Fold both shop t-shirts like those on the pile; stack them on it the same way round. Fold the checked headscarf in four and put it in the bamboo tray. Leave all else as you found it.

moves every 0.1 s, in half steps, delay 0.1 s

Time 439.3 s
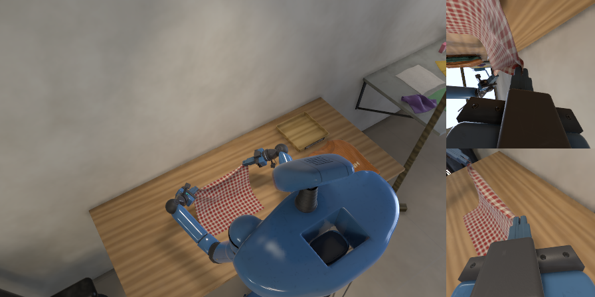C550 R519930581413550502500496600002e594916505 L452930540541550576425471559002e484915440

R486532525500502496500 L486532523498498502500
R488530523 L486530521498498502500
R490528519500502498500 L488528519498498502500
R490528517500502496500 L490528517498498502500
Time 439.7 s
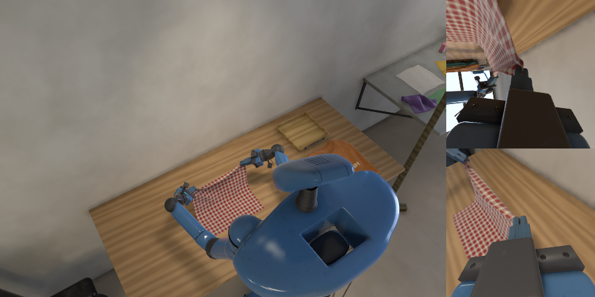C550 R515938587415552503500496600002e591913510 L448938546539552576425471559002e481912444

R490524517 L489524515498498502500
R491522515 L489522513
R493522513500502498500 L491522513498498500500
R493520513 L493520513
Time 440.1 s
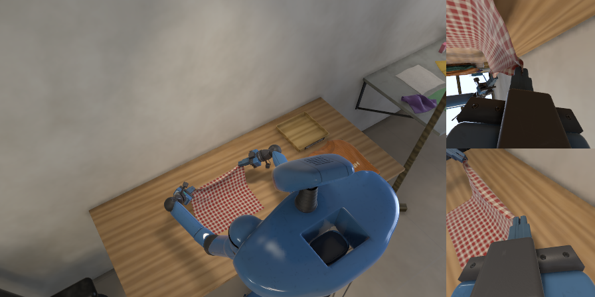C550 R513944590415553503501496600002e589911513 L446944549538553575425471559002e479909447

L497512506498500502500
R500502502
R500498500502500498500
hold
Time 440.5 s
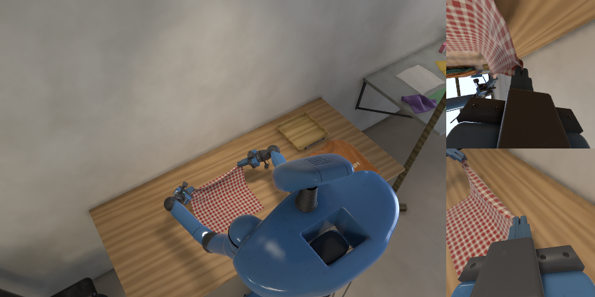C550 R512947592416554504502496600002e589910515 L445947551538554575425471559002e478908449

R500498500500500500500
L498500500
hold
hold
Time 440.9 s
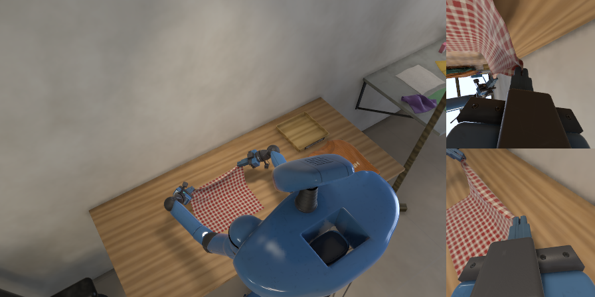C550 R512947592416554504502496600002e588910515 L445947551538554575425471559002e478908449

hold
R502498498 L502498498
R505496491504498500500 L505496491500502502500
R509496485508494499500 L509496485503504506500
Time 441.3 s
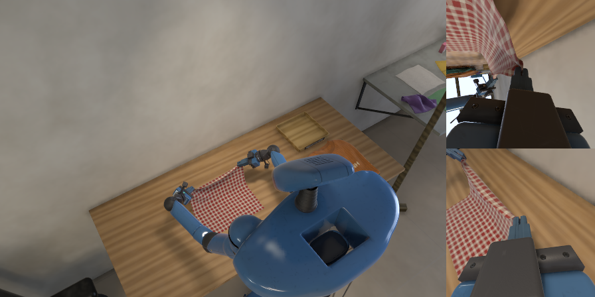C550 R512947592416554504501495600002e588910515 L445947551538555575425471559002e478908449

R510494483510494499500 L508494481503506508500
R510494481512494497500 L510494481503506510500
R510496479512492497500 L510494481503506510500
R512496479512492497500 L514496477503508510500
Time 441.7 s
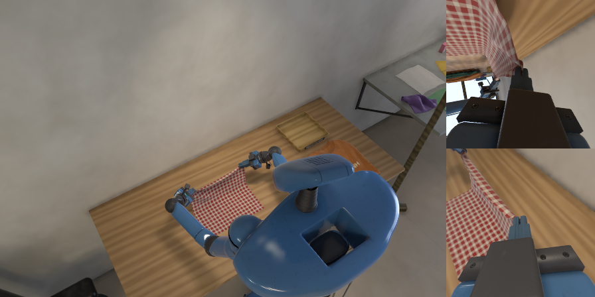C550 R514945588417556504496487599002e590912511 L447945547537555575429465561002e480911446

R514496479516492496500 L514496475503508512500
R514498475516490496500 L513496473503510514500
R515496470518488496500 L515496470506510516500
R517496468520488496500 L517498468506512516500
